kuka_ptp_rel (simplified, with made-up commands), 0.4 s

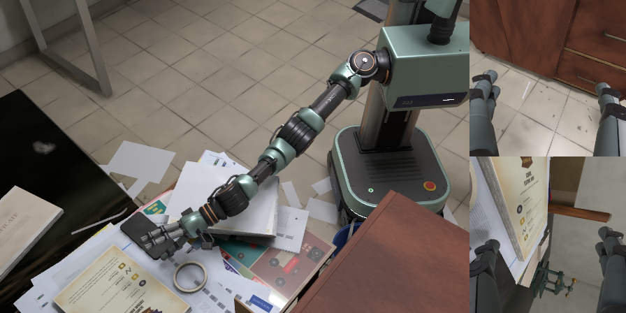R joints 62 46 32 -24 -37 35, 615 -881 699, 40 -87 -28, 27 -18 95, 126, tips 0 -75 145, 12 75 146, -12 74 147. L joints 8 23 104 48 -54 70, 627 252 487, 77 -40 -50, -42 -91 8, 126, tips 0 75 145, 12 -74 147, -12 -74 147. Torso joints 260. Camera 1252 -683 1760, -66 2 -75, 6 100 -3

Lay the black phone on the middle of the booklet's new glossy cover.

R: PTP_REL {A1 -0.67, A2 -0.10, A3 -0.69, A4 -0.59, A5 1.25, A6 1.10}
